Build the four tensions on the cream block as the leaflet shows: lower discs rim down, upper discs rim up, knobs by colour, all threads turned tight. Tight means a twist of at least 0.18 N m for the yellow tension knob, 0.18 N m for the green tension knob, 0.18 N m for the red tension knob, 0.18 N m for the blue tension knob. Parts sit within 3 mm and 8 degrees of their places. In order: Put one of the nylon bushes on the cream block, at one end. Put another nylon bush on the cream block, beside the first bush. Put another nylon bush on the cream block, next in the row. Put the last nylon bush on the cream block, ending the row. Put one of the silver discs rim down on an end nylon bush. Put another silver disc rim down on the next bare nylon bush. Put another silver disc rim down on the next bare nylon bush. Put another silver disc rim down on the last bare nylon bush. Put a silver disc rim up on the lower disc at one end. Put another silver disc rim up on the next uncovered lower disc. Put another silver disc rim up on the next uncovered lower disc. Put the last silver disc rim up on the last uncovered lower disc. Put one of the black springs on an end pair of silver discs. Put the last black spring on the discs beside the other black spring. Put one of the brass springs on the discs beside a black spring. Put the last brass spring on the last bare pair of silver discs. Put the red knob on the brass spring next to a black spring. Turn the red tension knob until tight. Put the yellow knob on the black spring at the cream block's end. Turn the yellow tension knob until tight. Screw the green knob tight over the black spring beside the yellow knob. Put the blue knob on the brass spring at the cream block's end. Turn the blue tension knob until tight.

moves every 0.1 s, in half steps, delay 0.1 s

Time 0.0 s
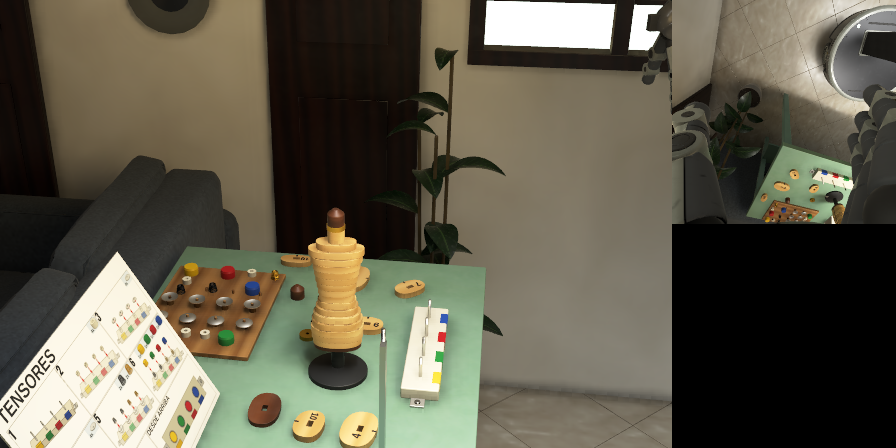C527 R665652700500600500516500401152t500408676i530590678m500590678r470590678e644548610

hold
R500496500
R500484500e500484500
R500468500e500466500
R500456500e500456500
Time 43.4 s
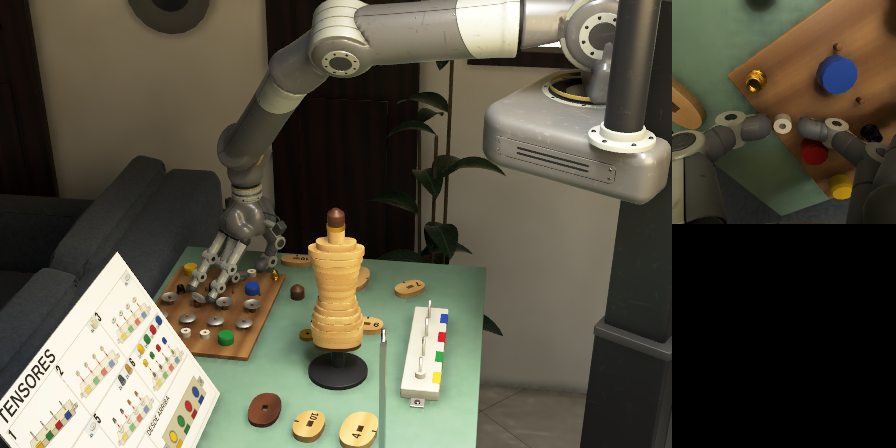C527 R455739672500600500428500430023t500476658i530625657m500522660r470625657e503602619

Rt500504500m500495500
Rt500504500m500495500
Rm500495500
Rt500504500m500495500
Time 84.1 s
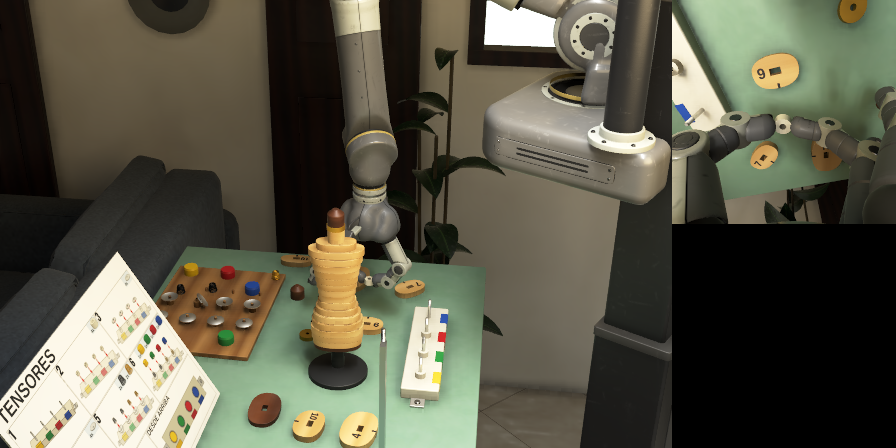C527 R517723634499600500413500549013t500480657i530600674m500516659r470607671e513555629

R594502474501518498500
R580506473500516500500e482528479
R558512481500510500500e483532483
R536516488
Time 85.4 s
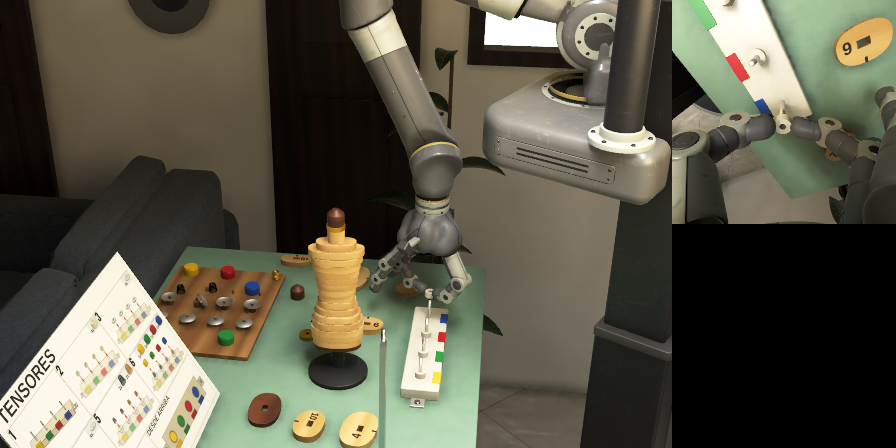C527 R541725626500600500422500562013t500480657i530600674m500516659r470607671e508563621

R500512500
R500510500
R500510500
R500510500
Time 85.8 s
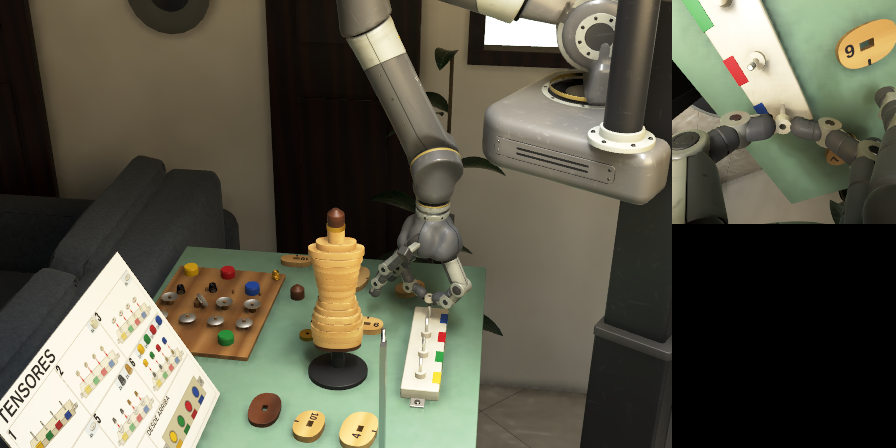C527 R541727626499600500422499562013t500480657i530600674m500516659r470607671e507566621

R500510500
R500510500
R500510500
R500512500
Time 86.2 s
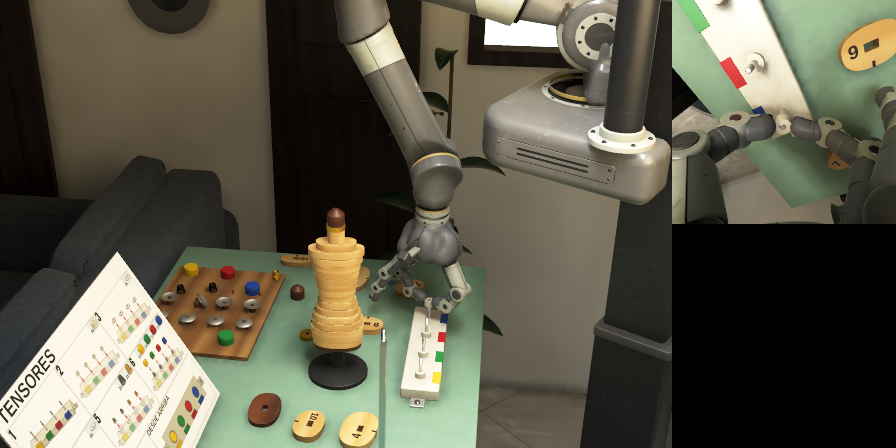C527 R541730626499600500422499562013t500480657i530600674m500516659r470607671e506568621

R500512500
R500512500
R500510500
R500510500
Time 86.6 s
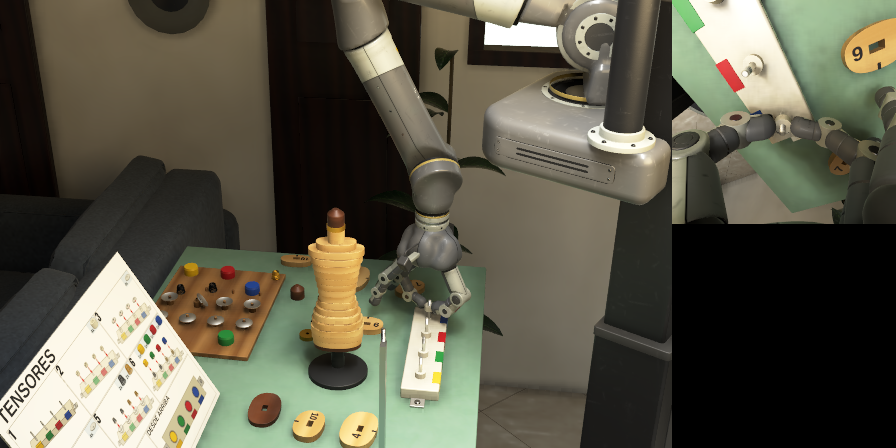C527 R541732626500600500422499562013t500480657i530600674m500516659r470607671e506571621

R500510500
R500510500
R500510500
R500510500
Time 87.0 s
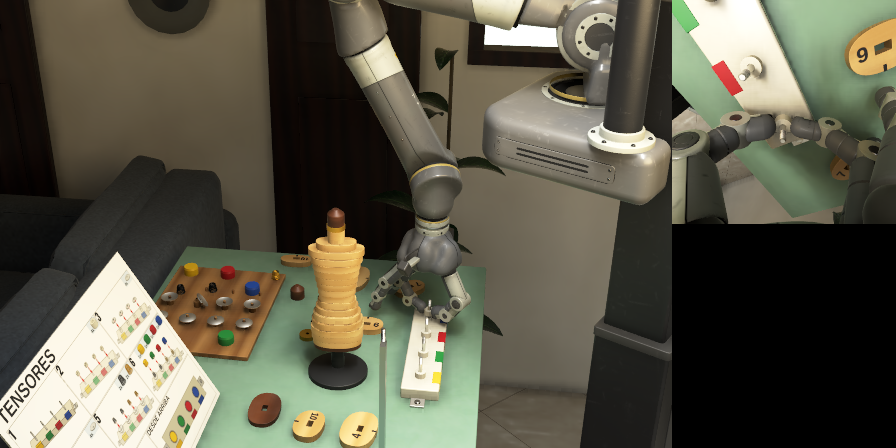C527 R541735626499600500422499562013t500480657i530600674m500516659r470607671e505574622

hold
R500502500
hold
hold
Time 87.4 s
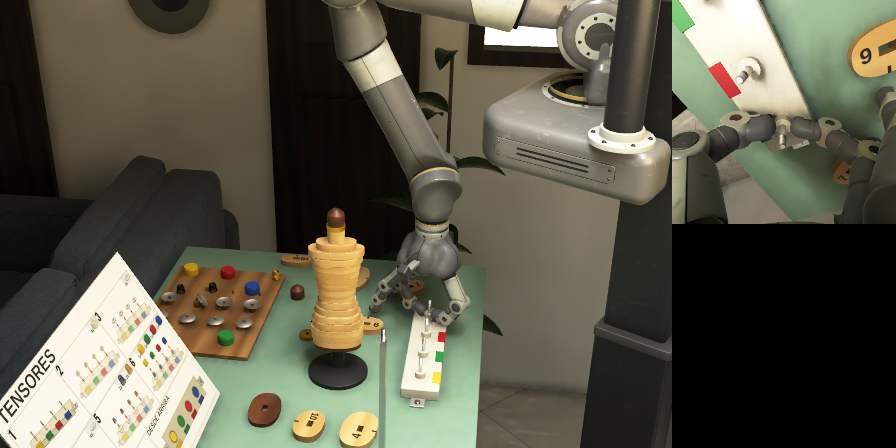C527 R541736626499600500422499562013t500480657i530600674m500516659r470607671e505575622

Rm500497499r500503498
Rt500501500m500499500r500501499
Rt500499500m500501500r500501500
Rt500498500m500502500
Rt500496500m500503500r500501499
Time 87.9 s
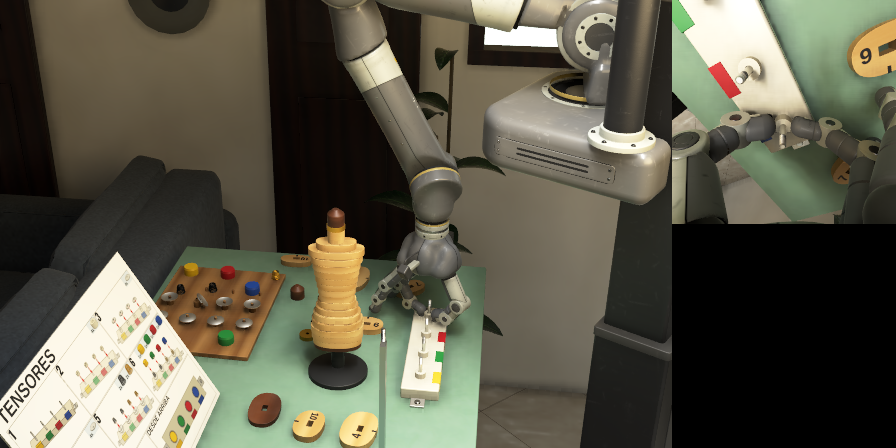C527 R541736626499600500422499562014t500479658i530600674m500517660r470606672e505575622

Rt500495500m500504500
Rt500491500i500512493m500510500r500509494
Ri500516490r500513490
Ri500516490r500512491
